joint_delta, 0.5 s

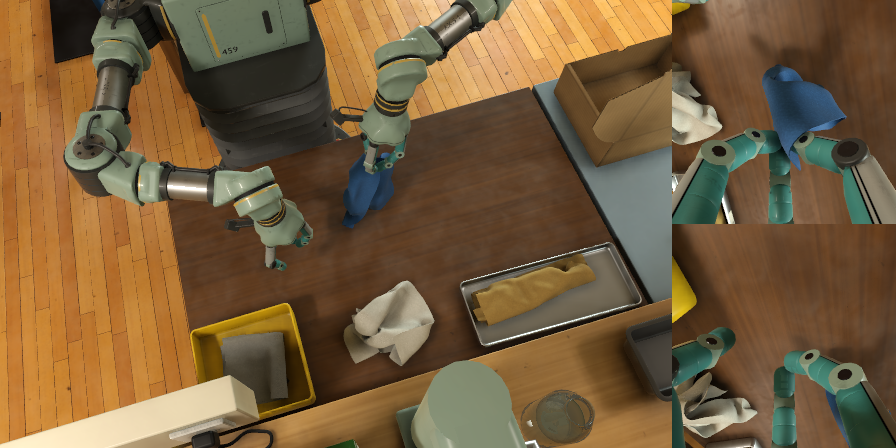R joints 98 18 -95 86 128 -95 -39, 537 -21 911, 2 14 -99, -71 70 8, 31, tips 0 -52 147, 8 4 147, -7 4 147. L joints 118 49 -106 118 130 -83 106, 457 176 992, 16 -25 -96, -96 -28 -8, 2, tips 0 8 146, 6 -7 146, -6 -8 146. Torso joints 286. Base. Camera 1003 17 1953, -42 5 -91, 27 96 -7

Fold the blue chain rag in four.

R513425469447524467533499t500500500i499500500m501500500 L482549491548463511498498t500488493i496506497m503506497 B500500500
